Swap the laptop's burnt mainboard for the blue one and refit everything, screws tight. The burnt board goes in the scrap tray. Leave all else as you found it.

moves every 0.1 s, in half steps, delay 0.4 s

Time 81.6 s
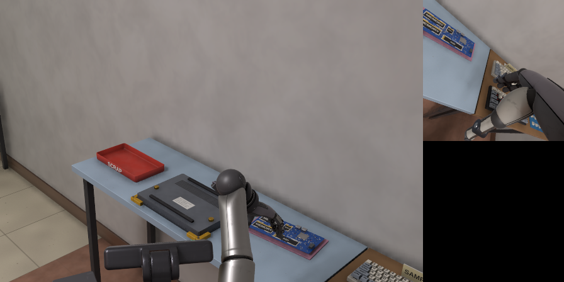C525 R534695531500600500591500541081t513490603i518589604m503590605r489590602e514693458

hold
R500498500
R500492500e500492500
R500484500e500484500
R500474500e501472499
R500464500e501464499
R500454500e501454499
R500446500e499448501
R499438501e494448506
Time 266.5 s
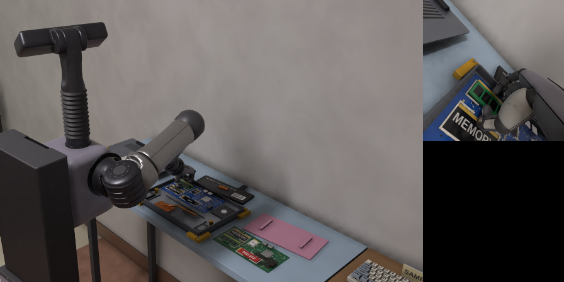C525 R478742671501599514570490570015t514520591i514558592m505538554r492536548e485649598

Rt500499500
Rm500499504r500499503
Rm500500504r500499503
R497496500i500500499r500499503
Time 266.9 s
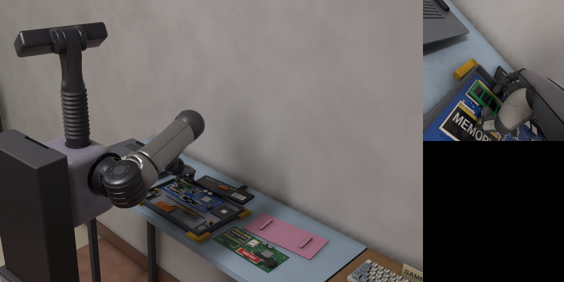C525 R478742671501599514570490570020t514517591i514562592m505538554r492536548e485649598

R499482499
R499458499m500500502r500500502
R509446486m500500502
R523446463m500500502r500500502
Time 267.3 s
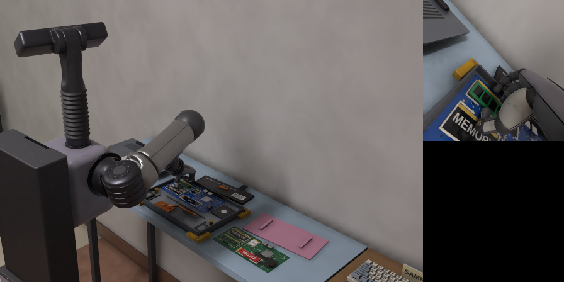C525 R478742671501599514570490570021t514516591i513563592m505537559r492534552e485649598

R543462438497500500500
R561480414496500501500
R571496399494500500500
R576504392494500500500e561480417
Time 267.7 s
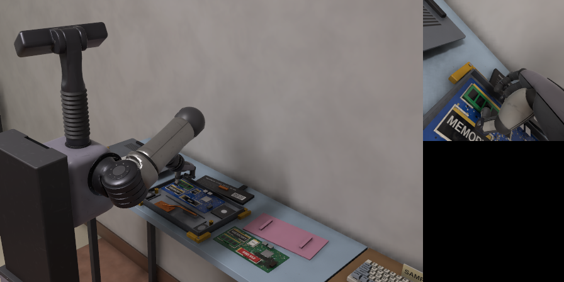C525 R479736670501599514570490570021t514516591i514563591m505537561r492534554e486643595

R577504390494500500500e560482410
R576504392494500500500e557490407
R574504390494500500500
R574506390493500501500
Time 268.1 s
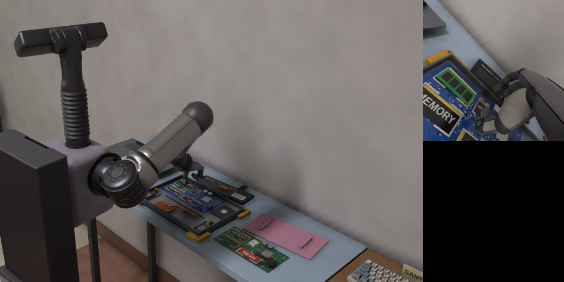C525 R489732656500599512570491571021t514516591i514563591m505537562r492534555e494637584

R577506390493500501500
R576504392493500499500
R576504392493500499500
R574504390493500499500e516498394
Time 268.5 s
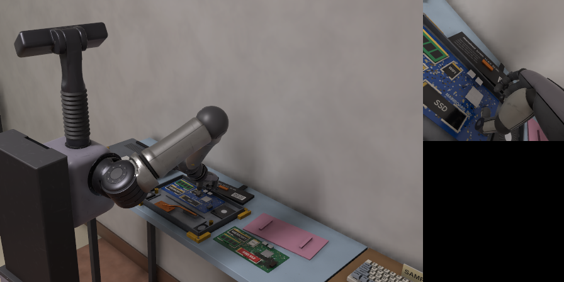C525 R502733638500600509570493571021t514516591i514563591m505537562r492534555e503635568

R576504392494500500500
R576504392494500500500
R574504393494500500500
R571504399494500500500
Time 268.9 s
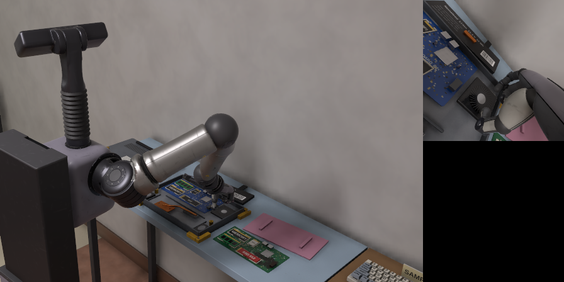C525 R515734620500600506570496571021t514516591i514563591m505537562r492534555e508634550

R563504410494500500500
R551504424494500500500
R537502447
hold
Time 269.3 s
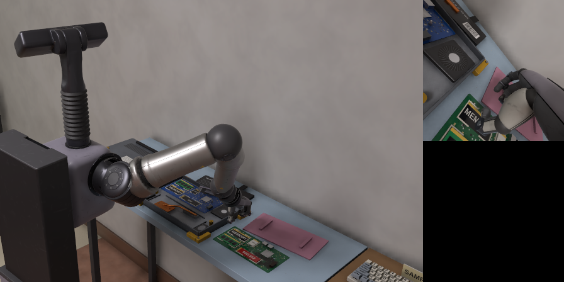C525 R528735602500600503570498571021t514516591i514563591m505537562r492534555e507634535

hold
hold
hold
R500516500
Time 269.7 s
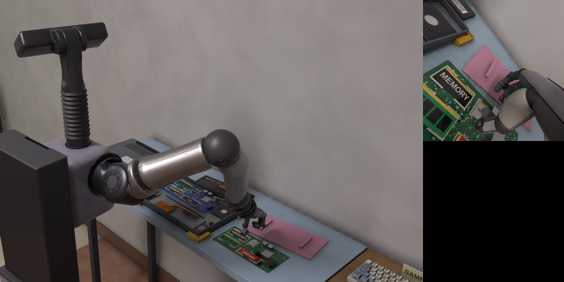C525 R536736590500600501570500572021t514516591i514563591m505537562r492534555e506633529

R499532499
R499542499e520546489
R499540499e518544487
R500534500e516540493
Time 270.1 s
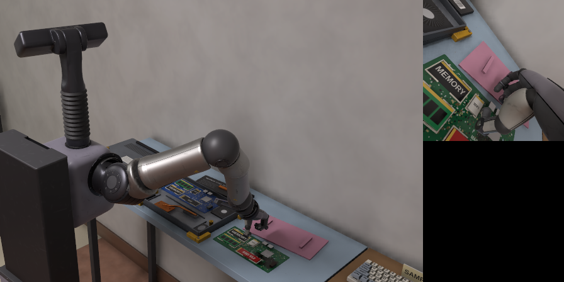C525 R537736589500600500570500572021t514516591i514563591m505537562r492534555e506633529

R499526501e511530494
R499516501e507520496
hold
hold
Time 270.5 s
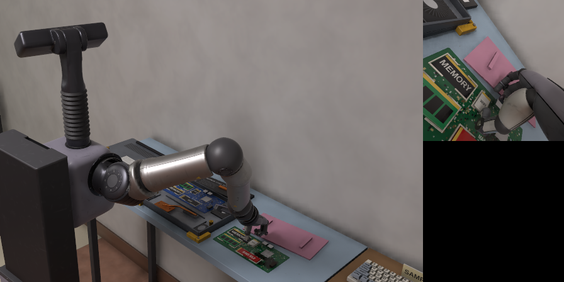C525 R537742589500600500570500572021t514516591i514563591m505537562r492534555e509640527

hold
Rt500504500i500496500
Rt500505500
Ri500495500
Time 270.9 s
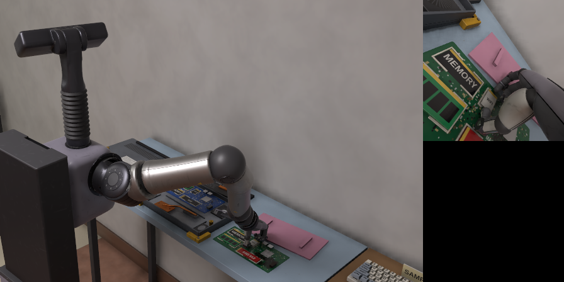C525 R537745589500600500570500572021t514516591i514563591m505537562r492534555e510643527

Ri500495500
Rt500497500i501495500
Rt500499499i500499499
Rt500503498i500498498m500500498r500500498
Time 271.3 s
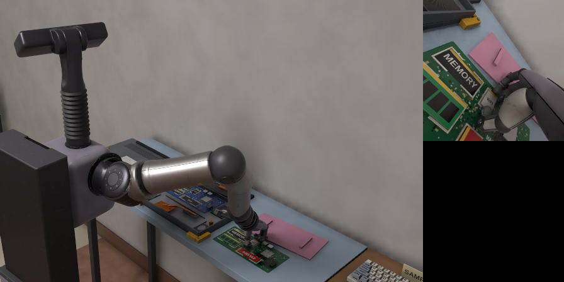C525 R537745589500600500570500572015t514520591i514559591m505537562r492534555e510643527

Rt500503499i500498499m500500497
Rt500504499i500496499r500500497
R499496501i501495499m500500497
R499492501r500500498
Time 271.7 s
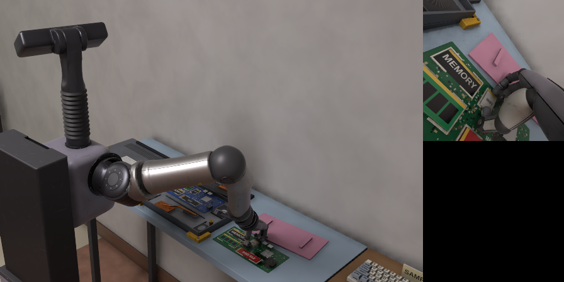C525 R537745589500600500570500571016t514519590i514557591m505537562r492534555e510643527

R499488501m500500497r500500498
R497482500
R497474500m500500497r500500498
R497466500
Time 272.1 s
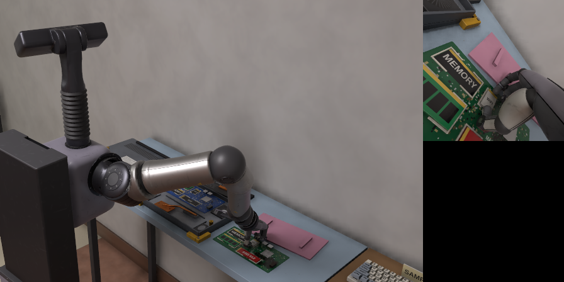C525 R537745589500600500570500571015t514520591i514558592m505537558r492534552e510642527

R499462501
R499460501m500501499r500501499
R499464501
R497472500
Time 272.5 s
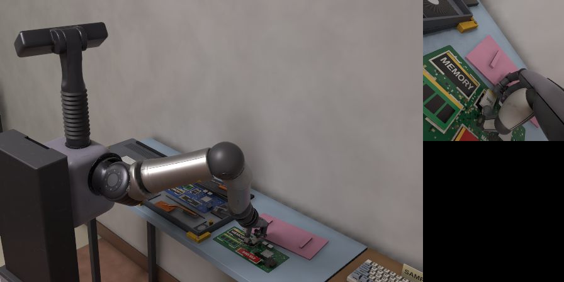C525 R537741589500600500570500572015t514520591i515558592m505537555r492534550e509639527

R497482500r500501499
hold
hold
hold
